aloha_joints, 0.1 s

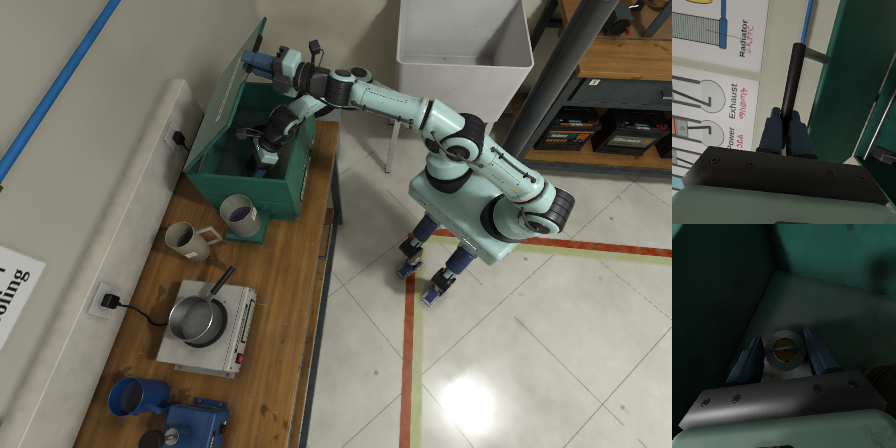R joints 82 67 107 94 73 -67 31, 475 -509 120, 64 -20 -74, -30 -95 0, 57. L joints -70 66 -18 34 68 -1 22, 364 -500 471, 52 -84 13, 9 -10 -99, 13. Torso joints 327. Camera 619 170 993, -24 -37 -90, -77 64 -6
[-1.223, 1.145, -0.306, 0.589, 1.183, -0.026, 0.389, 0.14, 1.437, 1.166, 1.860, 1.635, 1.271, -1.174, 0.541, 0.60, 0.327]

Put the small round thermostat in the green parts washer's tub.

[-1.219, 1.154, -0.301, 0.574, 1.178, -0.030, 0.387, 0.00, 1.437, 1.166, 1.859, 1.638, 1.270, -1.174, 0.545, 0.72, 0.327]
